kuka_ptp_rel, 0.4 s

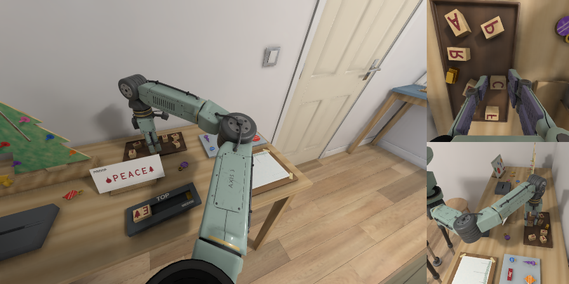R joints 41 104 -79 87 103 -101 -43, 772 33 48, 0 0 -100, -100 -1 0, 38. Torso joints 524. Base. Camera 236 -31 445, 73 -28 -63, -36 -93 0

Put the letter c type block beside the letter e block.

PTP_REL {A1 0.24, A2 -1.02, A3 -0.56, A4 0.93, A5 -0.84, A6 0.72, A7 0.40}
GRIP(28.3)
